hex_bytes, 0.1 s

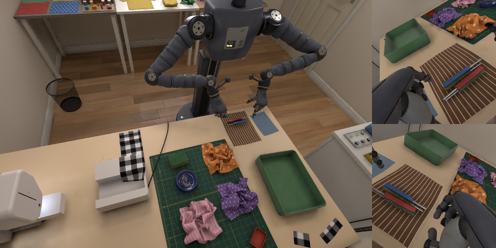R 284 855 705, 24 97 10, 39 0 -92, 9, tips 18 30 106, 18 64 108, 7 44 74, -10 40 66, -21 40 59. L 478 855 757, -26 97 -3, -12 0 99, 72, tips 15 12 123, 15 -106 124, 7 -43 74, -10 -40 66, -22 -39 59. Base. Camera 1677, 6 81 58, 100 -8 0

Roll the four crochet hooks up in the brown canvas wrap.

800800800800800800A6080075D8597F78BD848800800800800800800800800800800800800800800800419800800800800800800800800800800800800800800800800800800
